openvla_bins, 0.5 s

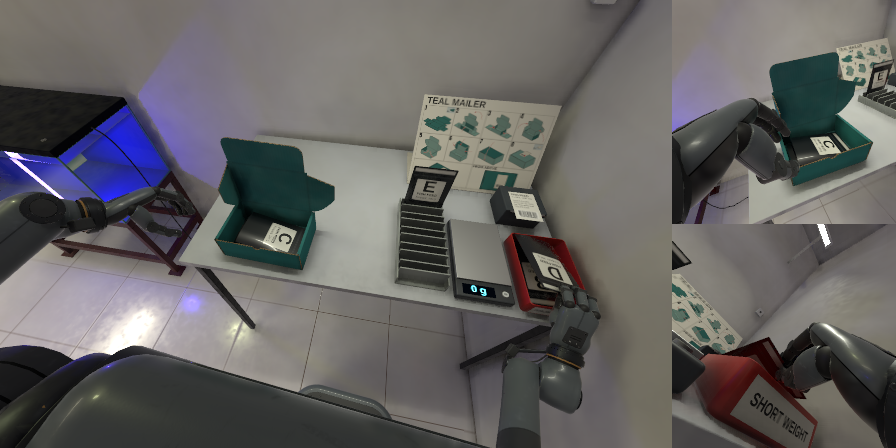R 558 167 636, 49 -51 71, 6 -79 -61, 0, tips 17 42 123, 24 55 124, 6 52 124, -13 49 121. L -350 -7 586, 52 47 72, -18 88 -45, 40, tips 17 -19 123, 26 -75 125, 6 -75 124, -15 -75 121. Base. Camera 1463, 0 -61 -79

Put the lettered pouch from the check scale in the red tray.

128 126 126 109 125 130 0 124 99 145 130 146 137 128 136 132 127 132 130 128 128 128 128 128 128 107 128 128 128 128 128 128 128 128 128 128 128 128 128 128 128
